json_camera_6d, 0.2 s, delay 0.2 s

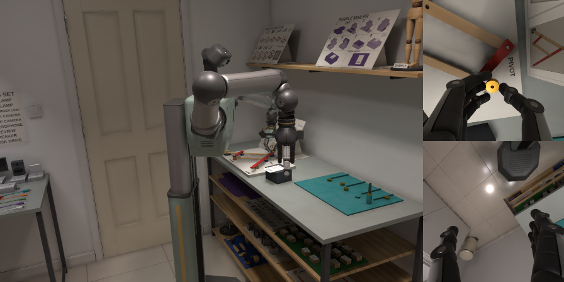R 266 89 1209, 5 96 26, 19 -27 94, 126, tips 0 -75 145, 23 74 147, 0 74 147, -23 74 147. L 412 56 2324, 5 96 27, 100 -7 6, 21, tips 0 18 145, 23 -12 146, 0 -21 147, -23 -12 145. Base. Camera 800, -5 -96 -27
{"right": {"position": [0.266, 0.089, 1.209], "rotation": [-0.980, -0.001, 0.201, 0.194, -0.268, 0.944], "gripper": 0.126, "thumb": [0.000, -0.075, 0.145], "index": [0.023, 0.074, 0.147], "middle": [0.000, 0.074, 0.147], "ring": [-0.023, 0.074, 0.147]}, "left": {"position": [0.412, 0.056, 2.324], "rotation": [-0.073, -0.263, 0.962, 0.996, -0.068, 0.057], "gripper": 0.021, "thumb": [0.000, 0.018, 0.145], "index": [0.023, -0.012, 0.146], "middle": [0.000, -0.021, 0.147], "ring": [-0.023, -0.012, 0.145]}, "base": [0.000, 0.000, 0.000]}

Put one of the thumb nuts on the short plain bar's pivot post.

{"right": {"position": [0.267, 0.089, 1.209], "rotation": [-0.980, -0.001, 0.201, 0.194, -0.269, 0.943], "gripper": 0.126, "thumb": [0.000, -0.075, 0.145], "index": [0.023, 0.074, 0.147], "middle": [0.000, 0.074, 0.147], "ring": [-0.023, 0.074, 0.147]}, "left": {"position": [0.410, 0.054, 2.322], "rotation": [-0.117, -0.259, 0.959, 0.992, -0.078, 0.099], "gripper": 0.007, "thumb": [0.000, 0.017, 0.144], "index": [0.023, -0.013, 0.146], "middle": [0.000, -0.014, 0.145], "ring": [-0.023, -0.013, 0.145]}, "base": [0.000, 0.000, 0.000]}
